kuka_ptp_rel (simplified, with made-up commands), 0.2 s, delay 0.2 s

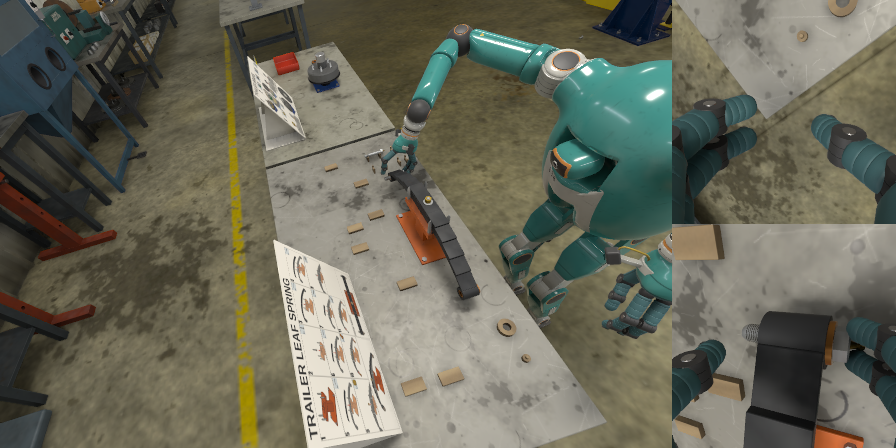R joints 92 86 -86 111 -104 57 51, 527 -338 81, 35 -1 -93, -93 -2 -35, 77, tips 0 -47 146, 12 47 147, -12 48 146. L joints 90 111 -54 132 -82 86 -86, 385 372 255, 28 13 -95, -64 -71 -29, 35, tips 0 27 146, 12 -25 147, -12 -25 147. Torso joints 443. Base. Camera 840 477 864, -4 -64 -77, -95 25 -17

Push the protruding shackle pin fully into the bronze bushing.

R: PTP_REL {A1 -0.06, A2 0.23, A3 0.02, A4 0.40, A5 -0.13, A6 0.00, A7 0.20}
R: GRIP(63.3)
R: SET_index({index_x 0.0, index_y -1.8, index_z -0.8})
R: SET_middle({middle_x 0.0, middle_y -2.4, middle_z -0.3})
L: GRIP(35.1)
